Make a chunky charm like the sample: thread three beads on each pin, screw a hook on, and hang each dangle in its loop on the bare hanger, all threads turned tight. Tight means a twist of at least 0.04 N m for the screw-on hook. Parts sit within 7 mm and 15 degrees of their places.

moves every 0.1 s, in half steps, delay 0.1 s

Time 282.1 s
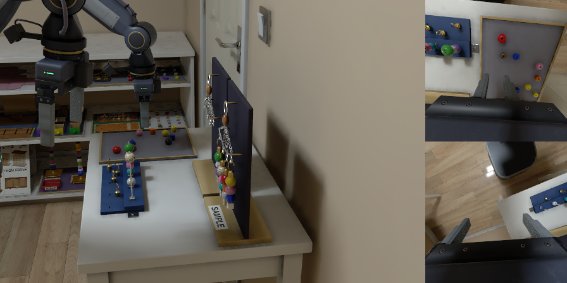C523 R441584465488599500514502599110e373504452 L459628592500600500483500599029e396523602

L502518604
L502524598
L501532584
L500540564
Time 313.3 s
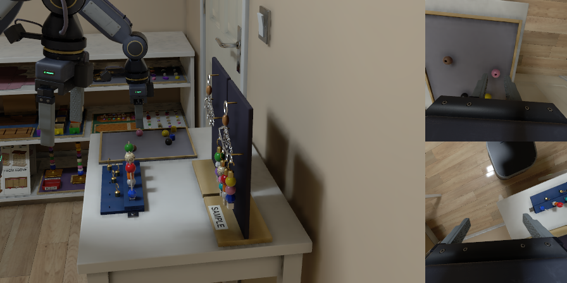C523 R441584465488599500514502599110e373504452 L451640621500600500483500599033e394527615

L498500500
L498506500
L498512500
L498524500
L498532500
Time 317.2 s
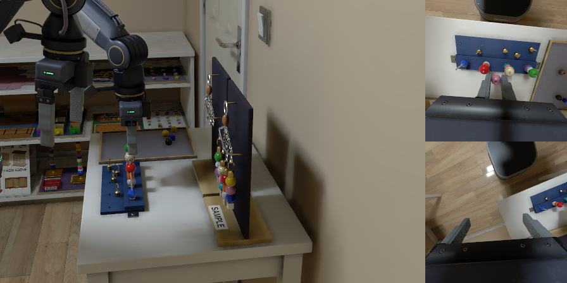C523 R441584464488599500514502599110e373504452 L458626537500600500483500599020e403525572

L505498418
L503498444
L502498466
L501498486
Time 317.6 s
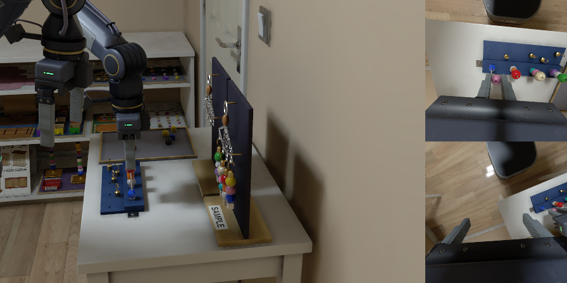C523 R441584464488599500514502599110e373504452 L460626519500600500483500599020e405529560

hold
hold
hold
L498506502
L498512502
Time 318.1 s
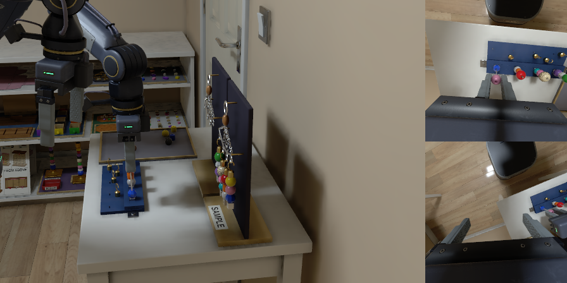C523 R441584464488599500514502599110e373504452 L460626517500600500483500599020e405530559

L498520502
L498526502
L498538504
L498544504
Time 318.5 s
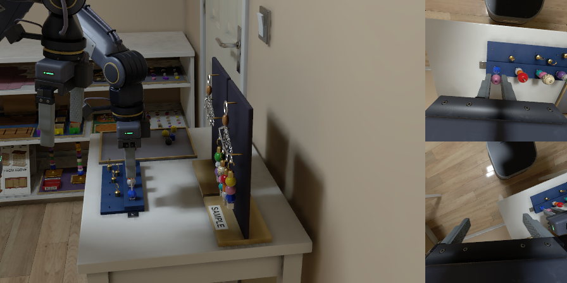C523 R441584464488599500514502599110e373504452 L460630517500600500483500599020e406532558

L498536502
L498524502
hold
L498502502
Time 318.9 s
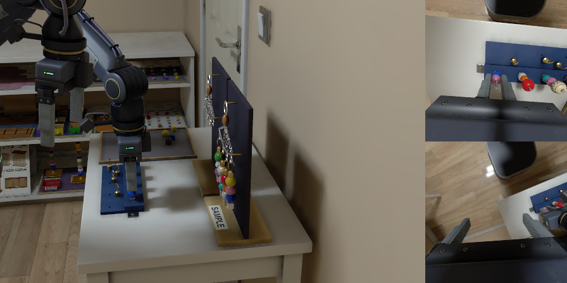C523 R441584464488599500514502599110e373504452 L460638517500600500483500599020e409535557

hold
hold
hold
L498498502500500500510
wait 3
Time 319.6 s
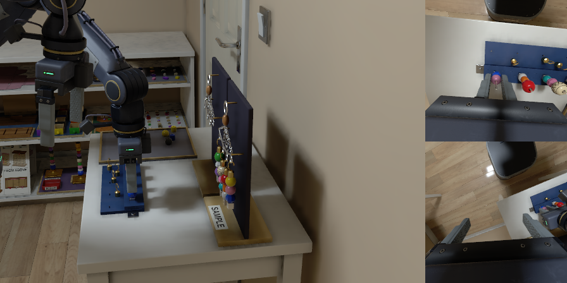C523 R441584464488599500514502599110e373504452 L460638517500600500483500599029e409536557

L498496502
L498486502
L498474500
L498456500
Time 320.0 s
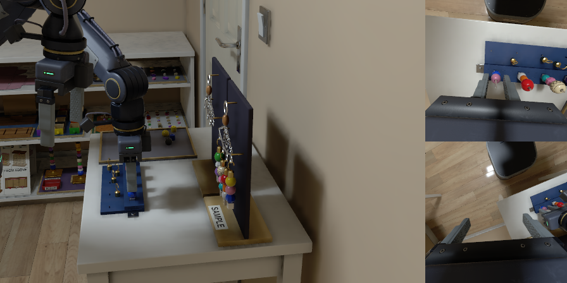C523 R441584464488599500514502599110e373504452 L460637517500600500483500599030e408535557

L498442504
L499444520
L502458540500502500503
L506476570500504500500
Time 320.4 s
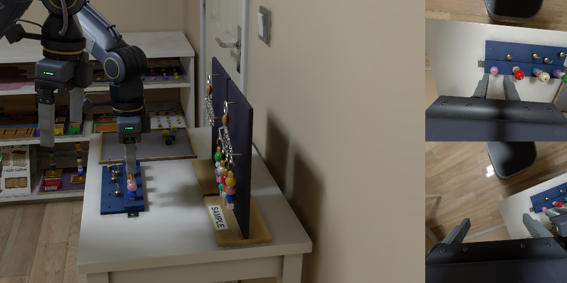C523 R441584464488599500514502599110e373504452 L460626520500600500483500599030e405530560

L506490593500504500500
L508496607500504500500
L508498609500506500500
L508500609500506500500
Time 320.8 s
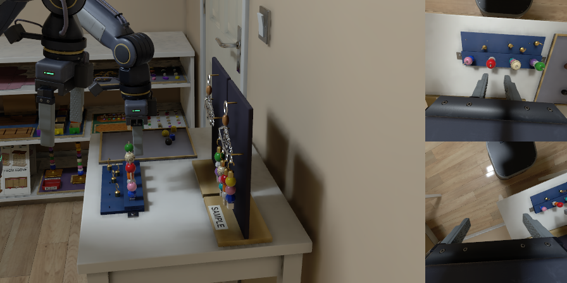C523 R441584464488599500514502599110e373504452 L462624539500600500487500599033e404526571

L510502609500506500500
L509504611502506500500
L508504609
L508504607500504500500
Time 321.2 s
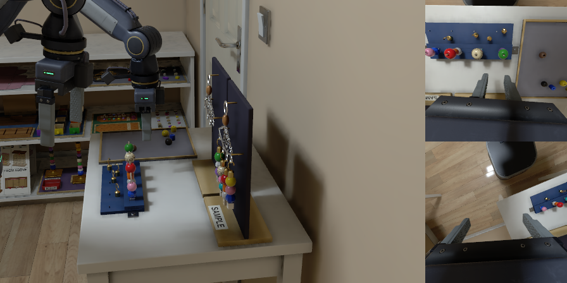C523 R441584464488599500514502599110e373504452 L464625562500600500491500600033e402524584

L509504611500506498500
L510506609500506498500e496512560
L510508609500506500500
L508512605
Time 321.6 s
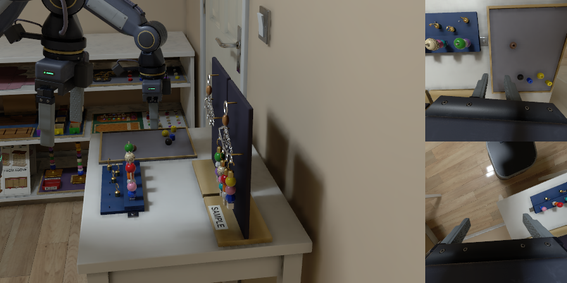C523 R441584464488599500514502599110e373504452 L467626586500600500495500600033e401526596

L508516605500504500500
L508522605500506500500
L508528601502506500500
L507536587
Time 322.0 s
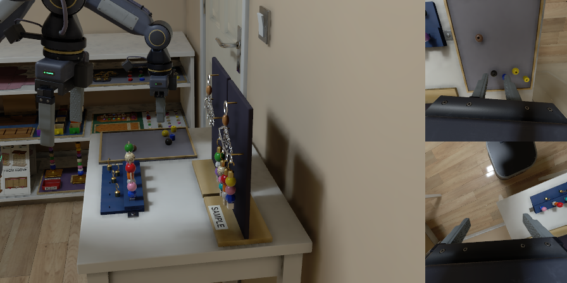C523 R441584464488599500514502599110e373504452 L469630608500600500499500600033e401530607

L504542562500502498500
L500538534500502498500
L499530514
hold
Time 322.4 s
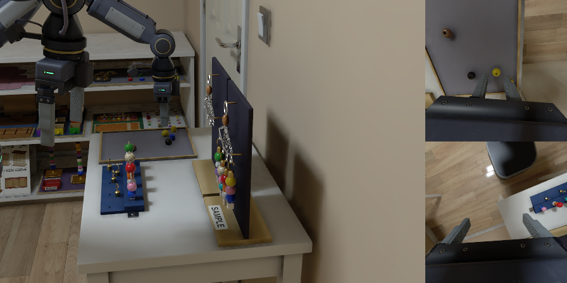C523 R441584465488599500514502599110e373504452 L470639620500600500501500600033e404537613

L498504500
hold
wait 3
L498498498
hold
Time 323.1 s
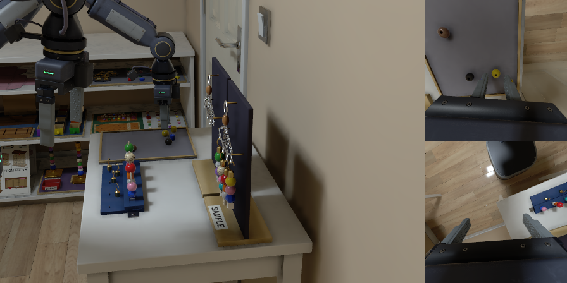C523 R441584465488599500514502599110e373504452 L470640620500600500501500600033e404538614

hold
hold
L498506500
L498514500
L498524500
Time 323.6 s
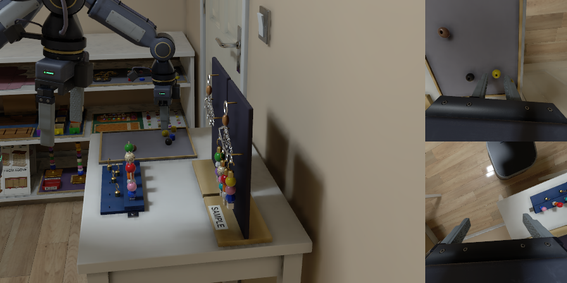C523 R441584465488599500514502599110e373504452 L470641620500600500501500600033e404538613

L498530502
L498526502
L498518500
hold
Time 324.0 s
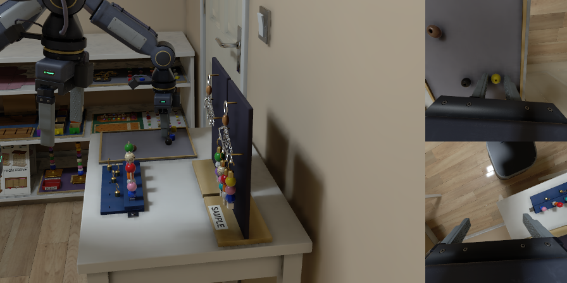C523 R441584465488599500514502599110e373504452 L470647620500600500501500600033e406542614

hold
L498498500500500500483
hold
hold
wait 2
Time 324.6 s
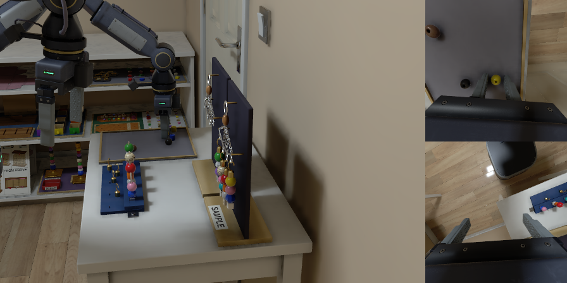C523 R441584465488599500514502599110e373504452 L470648620500600500501500600031e407542614

hold
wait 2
L498486500
L498470498
L498444492
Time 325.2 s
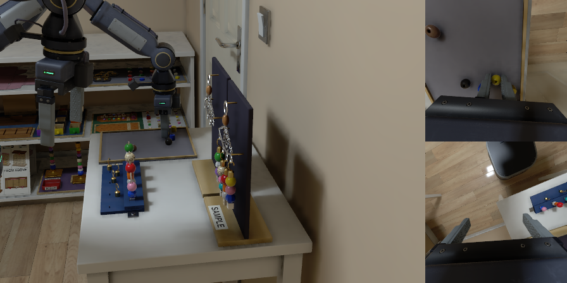C523 R441584465488599500514502599110e373504452 L470647620500600500501500600020e406542614

L497426482
L495418458500498500500
L492426429500496502500
L490446407500496502500
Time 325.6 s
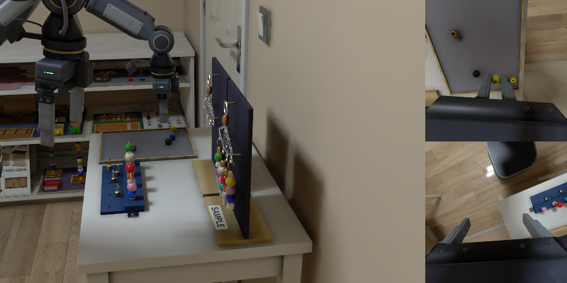C523 R441584465488599500514502599110e373504452 L469633615500600500500500600020e402534611

L488468395500496500500
L487486389500494500500
L487494387500494500500
L487498387498494500500
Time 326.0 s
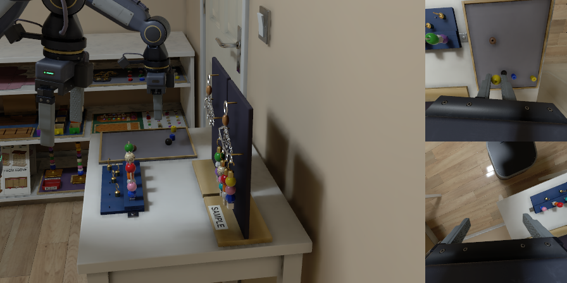C523 R441584465488599500514502599110e373504452 L467625594500600501496499600020e400526601

L487498385498494500500
L487498387500494500500
L487500383500496500500
L489500387498496500500
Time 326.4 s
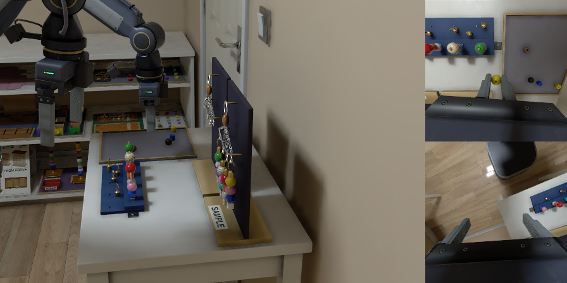C523 R441584465488599500514502599110e373504452 L465625570500600500492500600020e402524589

L489500387498494500500e511508445
L487498387500494500500e511510443
L487498387500494500500
L487500387
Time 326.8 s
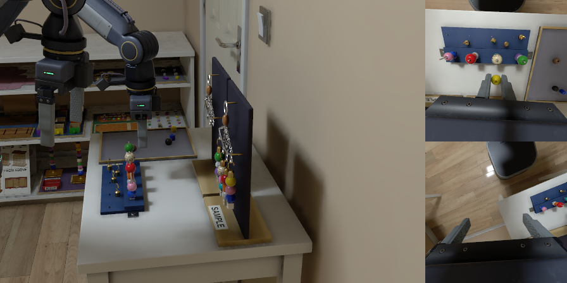C523 R441584464488599500514502599110e373504452 L463625545499600500488500599020e404525577

L488502395498496498500
L489500413498496498500
L492500433500496500500
L494502462
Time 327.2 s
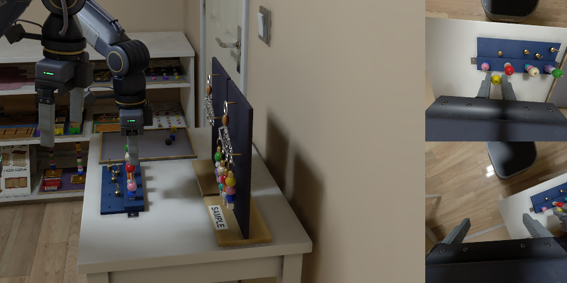C523 R441584464488599500514502599110e373504452 L460625523500600500485500599020e405529563

L495504482
L498502496
hold
hold
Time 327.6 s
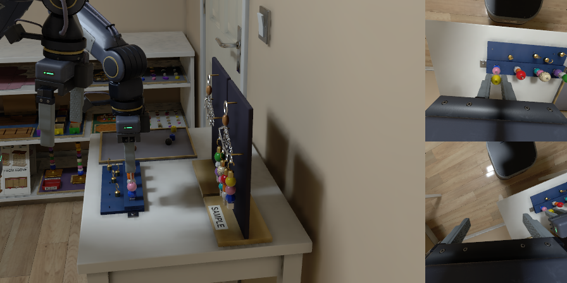C523 R441584464488599500514502599110e373504452 L460626517500600500484500599020e405530559

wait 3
L496498504
hold
L498498504
hold
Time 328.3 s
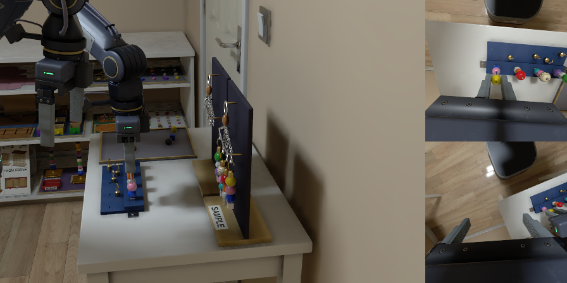C523 R441584464488599500514502599110e373504452 L460626517500600500484500599020e405530559

hold
L498504502
L498512502
L498524502
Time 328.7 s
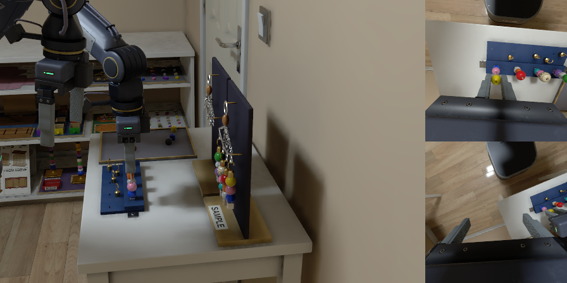C523 R441584464488599500514502599110e373504452 L460627517500600500484500599020e405530559

L498530502
L498528502
L498520502
L498512502
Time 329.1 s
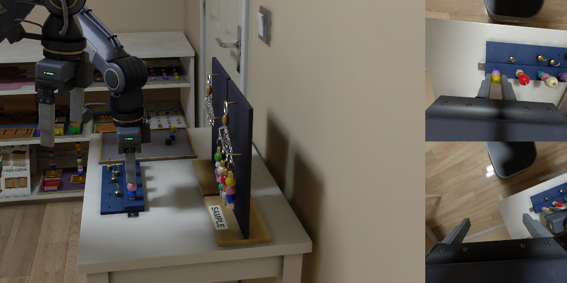C523 R441584464488599500514502599110e373504452 L460633517499600500484500599020e407533558

hold
hold
hold
L498498502500500500510
hold
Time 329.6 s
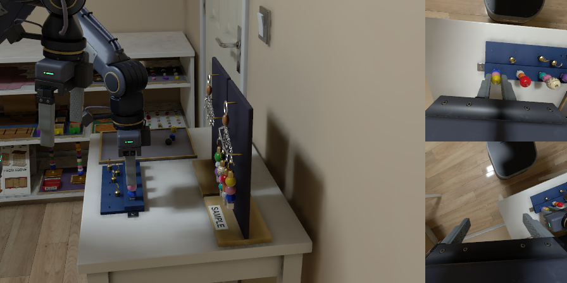C523 R441584464488599500514502599110e373504452 L460634517499600500484500599020e408534558

hold
L498498500
L498494500
L498484500
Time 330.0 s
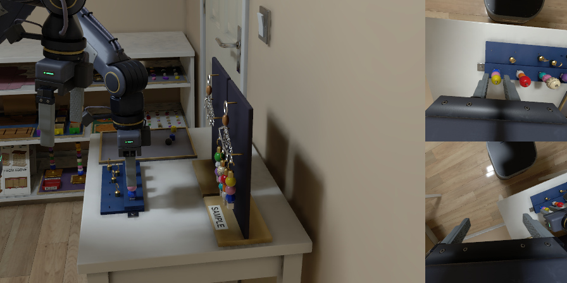C523 R441584464488599500514502599110e373504452 L460634517499600500484500599030e408534558

L498472502
L496462504
L485464511500498498491
L471476522
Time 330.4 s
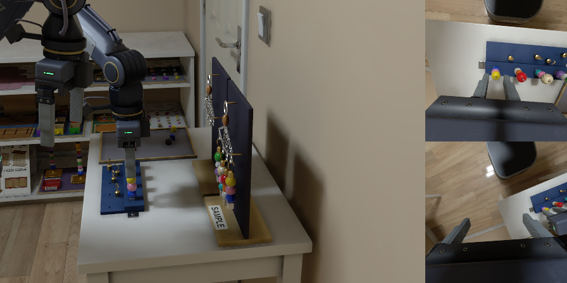C523 R441584464488599500514502599110e373504452 L460628518500600500484500599030e406531559

L462492532500500500500
L458506536
L466524528
L479540519
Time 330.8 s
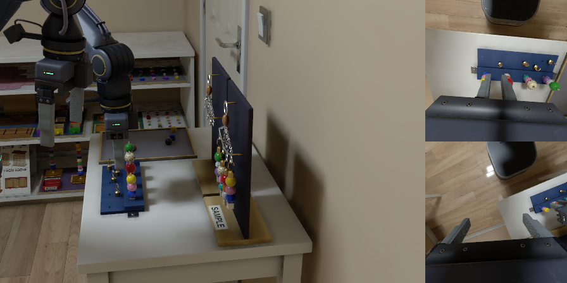C523 R441584464488599500514502599110e373504452 L452627524500600500483500599021e402525563

L489544509
L496534506
L498518502
L498506502
